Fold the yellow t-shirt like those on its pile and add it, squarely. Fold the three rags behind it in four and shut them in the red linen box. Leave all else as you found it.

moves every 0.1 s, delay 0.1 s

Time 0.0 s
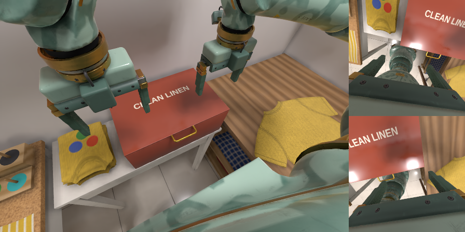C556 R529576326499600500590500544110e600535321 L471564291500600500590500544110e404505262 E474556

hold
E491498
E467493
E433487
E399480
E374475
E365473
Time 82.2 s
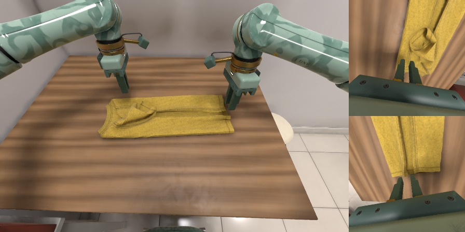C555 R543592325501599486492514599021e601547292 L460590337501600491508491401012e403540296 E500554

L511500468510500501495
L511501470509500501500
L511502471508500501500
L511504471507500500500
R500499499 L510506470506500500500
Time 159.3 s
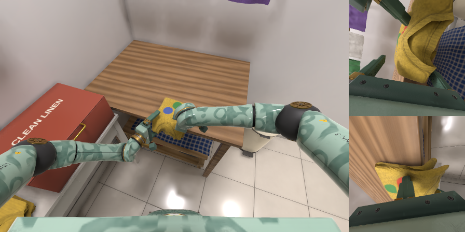C555 R507648350495586551471548417000e573575299 L482651353558511581496599489110e410589283 E500554

L498493495
L497494492
L498494491
L497494492
L498493493
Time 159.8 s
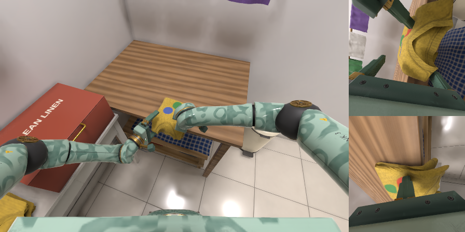C555 R507648350495586551471548417000e573574299 L480648349558512581496599488110e406587282 E500554

L498493494
L498493494
L498492494
L498491495
L499490496
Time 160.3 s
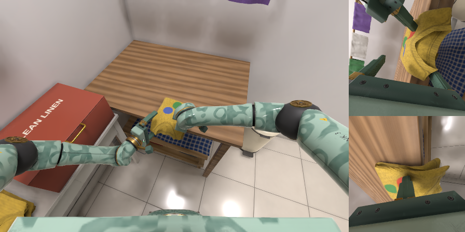C555 R507648350495586551471548417000e573574299 L479645346558512581496599489110e402585281 E500554

L499490497
L500490498
L500490499
L500490499
L500491499
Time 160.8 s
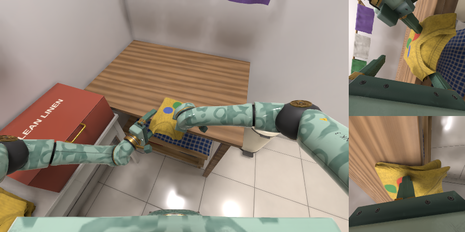C555 R507648350495586551471548417000e573574299 L479640345558512581496599489110e399583281 E500554

L500494499
hold
hold
hold
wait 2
L500508500500500500492
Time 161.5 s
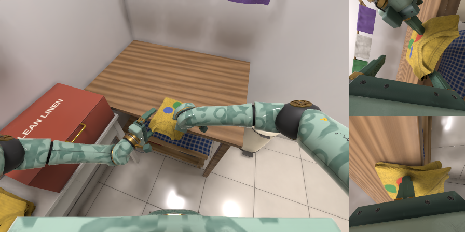C555 R507648350495586551471548417000e573574299 L479638345558511581496599489110e397582281 E500554

L500515500
L500512500500500500492
hold
L500500500500500500492
hold
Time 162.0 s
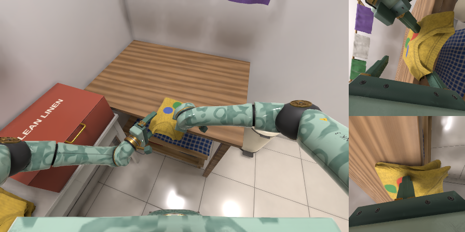C555 R507648350495586551471548417000e573574299 L479642345558511581496599489086e400585280 E500554

L500500500500500500496
hold
hold
L500499499
L500501499500500500492
L500508499e505502502
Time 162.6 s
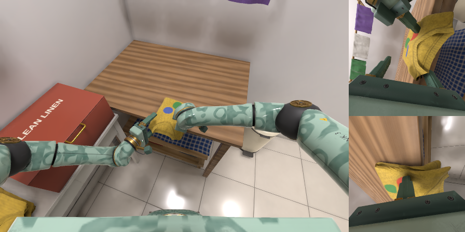C555 R507648350495586551471548417000e573574299 L479643345558511581496599489074e400585280 E500554

L500511499500500500492
L500507499
L499502499500500500492
hold
L500500500500500501497
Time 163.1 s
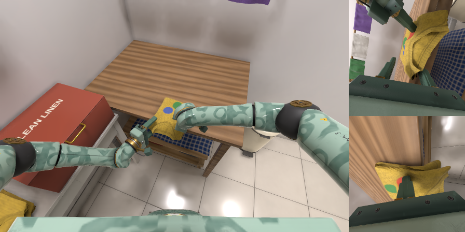C555 R507648350495586551471548417000e573574299 L479645345558511581497599489058e402586281 E500554

hold
hold
L500501500500500500492
L499506499
L499510498500500500492
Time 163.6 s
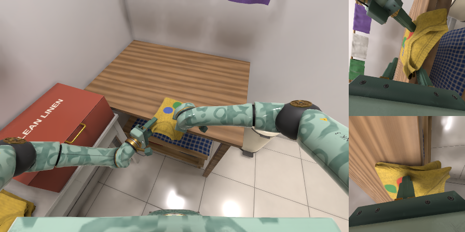C555 R507648350495586551471548417000e573574299 L479646345558512581496599489047e402586281 E500554

L500508498
L500503499500500500491
L500500500
hold
hold
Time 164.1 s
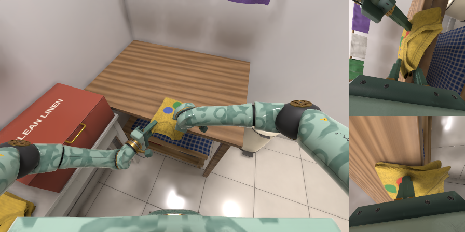C555 R507648350495586551471548417000e573574299 L478649344558512581496599489030e403588280 E500554

L500505499500500500492
L500509499
L500507499500500500492
L500503499
L500500499500500500494
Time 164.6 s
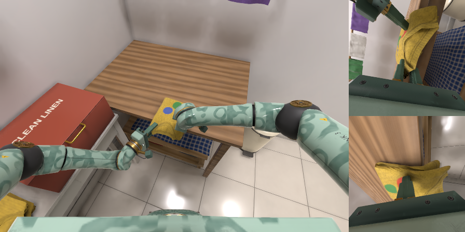C555 R507648350495586551471548417000e573574299 L478651344558511581496599489014e405589280 E500554

hold
L500500500500500500497
hold
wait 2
L500500499499500500497
hold
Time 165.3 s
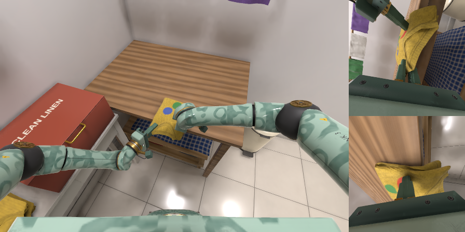C555 R507648350495586551471548417000e573574299 L479651344558511581496599489008e405589280 E500554

hold
hold
R500483493504499500500
R500468487509498499500
R500471483513498498500
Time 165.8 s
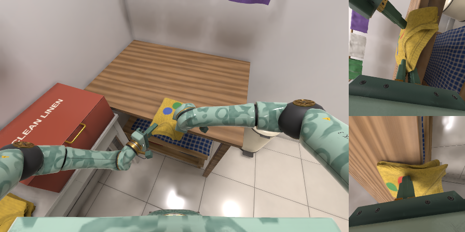C555 R507642347494583556472553419000e576572299 L479651344558512581496599489008e404589279 E500554

R500485481514498498500
R501495477515498498500 L500500500500500500497
R503498475516497498500 L500500500
R504499473516497498500
R504499473516497498500
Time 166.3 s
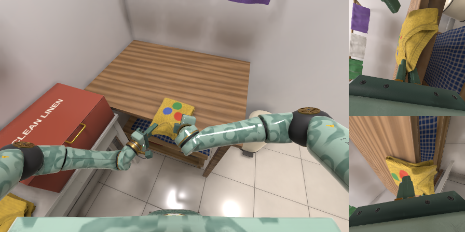C555 R509638335494566575478572435000e580579294 L479651344558511581496599489008e405589280 E500554

R504500476516497497500
R505501479517497497500
R505504482517497497500
R505507485516497496500
R504511488516497496500
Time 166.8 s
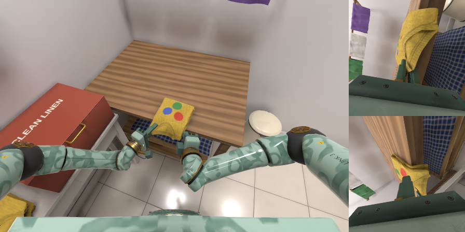C555 R511639325493545589484587454000e581586288 L479651344558511581496599489008e405589280 E500554

R504515489516497496500
R504518490515498496500
R504518492514498496500
R503512495509498498500
hold
